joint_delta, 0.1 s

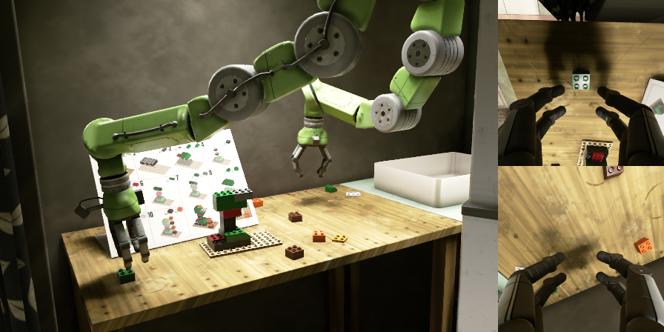R joints 19 4 19 81 139 121 80, 505 -340 110, 11 -3 -99, 77 64 6, 47, tips 18 -32 147, 18 32 146, -18 32 147, -18 -32 147. L joints 20 19 35 26 153 102 -77, 545 342 56, -5 -11 -99, 91 -41 0, 48, tips 18 32 147, 18 -32 147, -18 -32 147, -18 32 147. Torso joints 840. Base. Camera -233 901 427, 61 -77 -20, -79 -62 -4

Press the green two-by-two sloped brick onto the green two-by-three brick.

R552553462456517441629499i500500500m500500500r500500500 L500500500501500500500499t500500500i500500500m500501500r500499500 B500500500
